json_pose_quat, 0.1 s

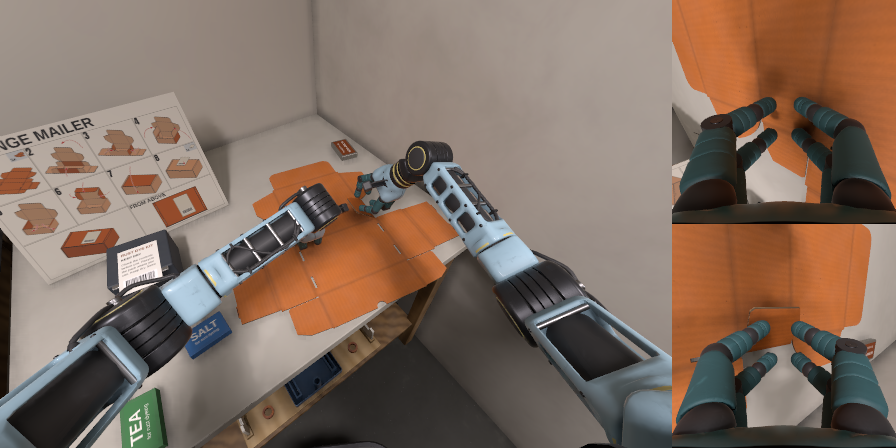R 669 -140 57, 41 43 -81, 79 27 54, 19, tips 19 -21 133, 19 15 131, -19 15 131, -19 -15 131. L 604 28 26, 52 18 -84, -79 -28 -55, 16, tips 19 17 132, 19 -15 131, -19 -15 131, -19 16 132. Base. Head -6 48. Camera 129 -9 569, 66 -7 -74, -10 -100 0
{"right": {"position": [0.669, -0.140, 0.057], "rotation": [0.056, 0.520, 0.796, 0.306], "gripper": 0.019, "thumb": [0.019, -0.021, 0.133], "index": [0.019, 0.015, 0.131], "middle": [-0.019, 0.015, 0.131], "ring": [-0.019, -0.015, 0.131]}, "left": {"position": [0.604, 0.028, 0.026], "rotation": [0.232, -0.781, 0.555, -0.168], "gripper": 0.016, "thumb": [0.019, 0.017, 0.132], "index": [0.019, -0.015, 0.131], "middle": [-0.019, -0.015, 0.131], "ring": [-0.019, 0.016, 0.132]}, "base": [0.000, 0.000, 0.000], "head": [-0.099, 0.839]}

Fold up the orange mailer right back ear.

{"right": {"position": [0.670, -0.141, 0.061], "rotation": [0.055, 0.520, 0.796, 0.306], "gripper": 0.018, "thumb": [0.018, -0.018, 0.132]}, "left": {"position": [0.602, 0.036, 0.047], "rotation": [0.231, -0.781, 0.557, -0.164], "gripper": 0.036, "thumb": [0.020, 0.036, 0.135], "ring": [-0.019, 0.037, 0.135]}, "head": [-0.100, 0.838]}
